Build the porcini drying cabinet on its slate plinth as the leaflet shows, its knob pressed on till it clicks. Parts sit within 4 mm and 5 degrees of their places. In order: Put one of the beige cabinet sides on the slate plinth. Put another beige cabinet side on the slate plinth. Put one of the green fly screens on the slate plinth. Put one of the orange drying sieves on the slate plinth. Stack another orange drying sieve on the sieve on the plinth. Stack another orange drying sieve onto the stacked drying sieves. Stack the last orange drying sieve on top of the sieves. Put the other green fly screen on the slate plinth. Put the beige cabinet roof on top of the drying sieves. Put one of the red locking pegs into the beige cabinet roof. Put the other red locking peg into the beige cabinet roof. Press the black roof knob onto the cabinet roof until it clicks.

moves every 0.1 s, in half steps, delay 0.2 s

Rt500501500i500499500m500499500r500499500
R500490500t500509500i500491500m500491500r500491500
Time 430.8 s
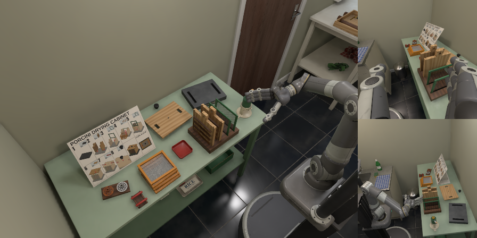C551 R602764483411535469470507595152t500408676i530590678m500590678r470590678e674693418

R500476500t500512500i500488500m500488500r500488500
R500464500t500511499i500489499m500489499r500489499
R500456500t500508499i500490499m500490499r500490499
R500456500t500507500i500489500m500489500r500489500
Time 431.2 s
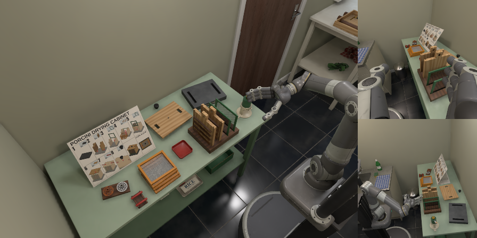C551 R602760483411535469470507595137t500419676i530578678m500578678r470578678e675692416

R500466500t500507500i500488500m500488500r500488500
R500478500t500507500i500488500m500488500r500488500
Rt500507500i500488500m500488500r500488500
R500498500t500508499i500488500m500488500r500488500
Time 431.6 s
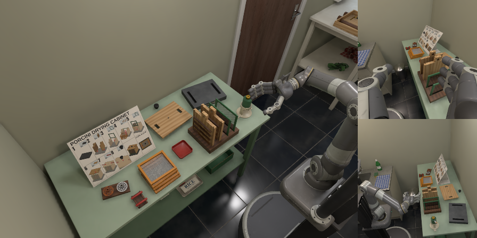C551 R602752483411535469470507595115t500426676i530565678m500565678r470565678e675692412

Rt500508499i500488500m500488500r500488500
Rt500509499i500488500m500488500r500488500
Rt500510500i500488500m500488500r500488500
R500494500t500511500i500488500m500488500r500488500
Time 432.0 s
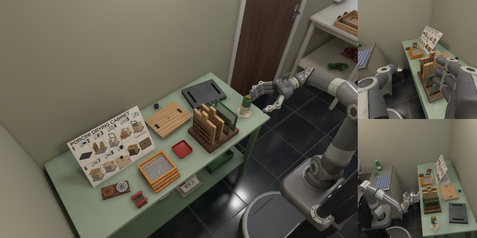C551 R602752483411535469470507595093t500435676i530551678m500551678r470551678e675692412

R500486500t500511500i500488500m500488500r500488500e500486500
R500478500t500511500i500488500m500488500r500488500e500474500
R500470500t500512500i500488500m500488500r500488500e499466501
R500464500t500512500i500489500m500489500r500489500e500462500
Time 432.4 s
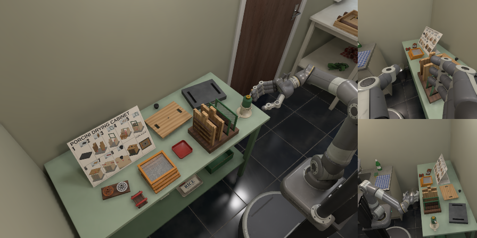C551 R602749483411535469470507595067t500447676i530537678m500537678r470537678e675689412

R500456500t500512500i500495500m500495500r500495500e501460499
R501450499t500512500i500496500m500496500r500496500e502460496
R500450500t500512500e499460496
R500458500t500512500e499460499
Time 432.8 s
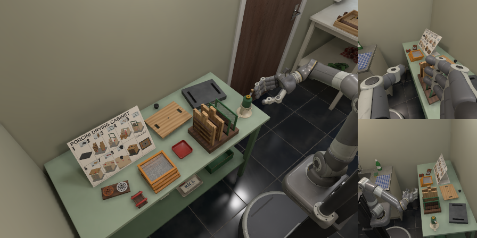C551 R602741483411535469470507595047t500458676i530528678m500528678r470528678e675683412

R500462500t500508498i500495499m500495499r500495499e501460501
R500462500t500518494i500489497m500489497r500489497e501460501
R500460500t500501500i500500499m500500499r500500499e500460500
R500462500t500509498i500498499m500498499r500498499e499460501
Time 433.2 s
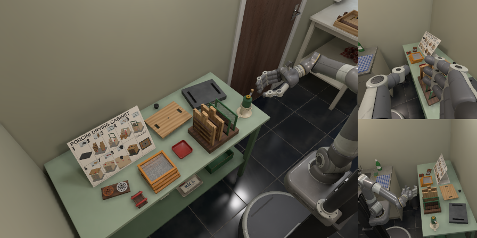C551 R602731482411535469470507595032t500470675i530525678m500525678r470525678e675674412

R500460500t500495503i500507502m500507502r500507502e500460500
R500460500e500460500
R500462500e499460501
R500460500e500460500
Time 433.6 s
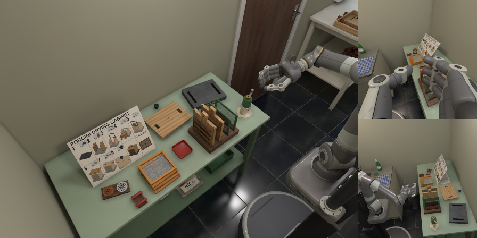C551 R602721482411535469470507595028t500474675i530525678m500525678r470525678e675663412

R500460500e500460500
R500458500e500460500
R501460501e501460501
R500460500e500460500
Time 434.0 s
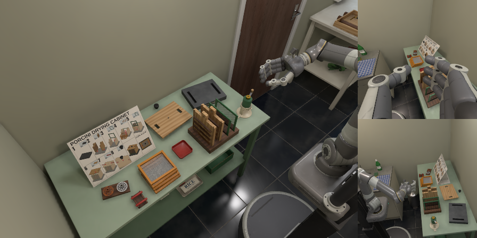C551 R602713482411535469470507595031t500472676i530527678m500527678r470527678e675656412

R500462500e500460500
R500460500e500460500
R500460500e500460500
R500460500e500460500
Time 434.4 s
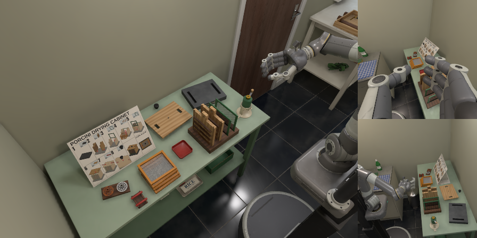C551 R602704483411535469470507595031t500472676i530527678m500527678r470527678e675647412

R500462500e500460500
R500462500e500460500
R500460500e500460500
R500460500e500460500
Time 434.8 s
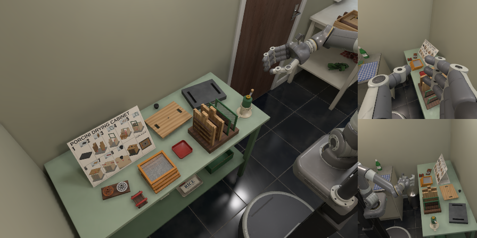C551 R602694483411535469470507595031t500472676i530527678m500527678r470527678e675636412

R500460500e500460500
R500462500e500460500
R500466500e500460503
R500472500e500460506
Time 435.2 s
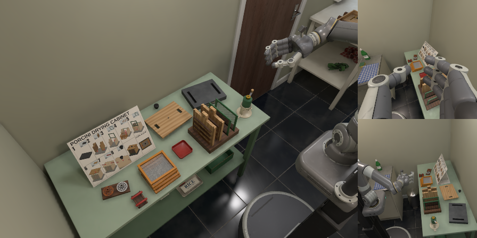C551 R602685482411535469470507595031t500472676i530527678m500527678r470527678e675627412

R500482500e500472503
R500492500e500490500
R500496500
hold
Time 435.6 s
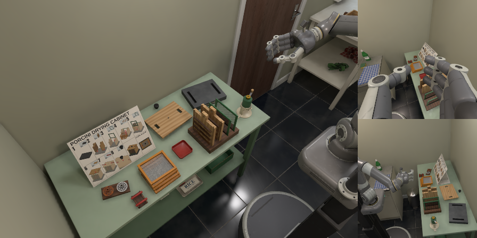C551 R602681483411535469470507595031t500472676i530527678m500527678r470527678e675621413

hold
hold
B502500503
B507500510
B515500521
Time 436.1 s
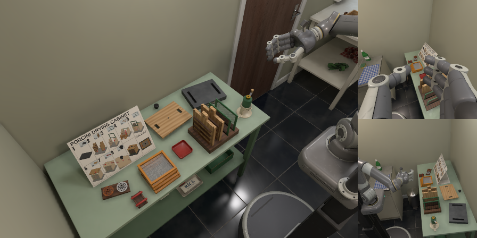C551 R602681483411535469470507595031t500472676i530527678m500527678r470527678e674621413

B523501533
B530501544
R494500499 B536502551
B541502559
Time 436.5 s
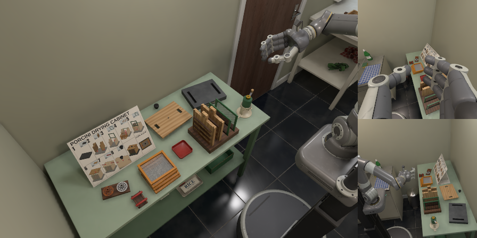C551 R594681482413534464464507593031t500472676i530527678m500527678r470527678e670621416

B546503565
B550503571
B552504574
B553504575
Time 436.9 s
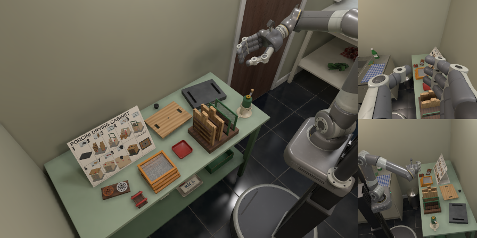C551 R563681476423534447446507584031t500472676i530527678m500527678r470527678e648621429

B553504575
B551504573
B549504570
B546503564
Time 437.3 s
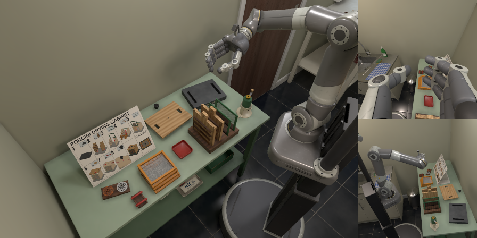C551 R530681462438535430427507568031t500472676i530527678m500527678r470527678e625621437

B542503558
B536502551
B530502541
B523501532
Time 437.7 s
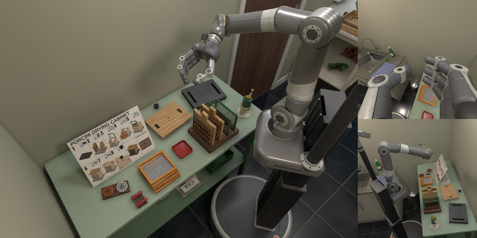C551 R506681445453535419415507553031t500472676i530527678m500527678r470527678e605621439

B515501521
R504498502 B507501511
R506498504
hold
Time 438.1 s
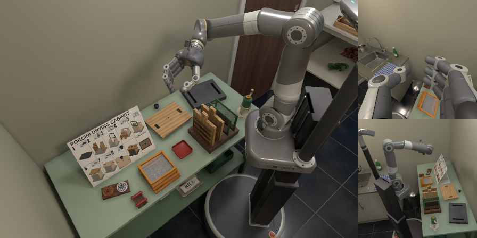C551 R496681436460535415411507545031t500472676i530527678m500527678r470527678e598621439

hold
hold
hold
hold
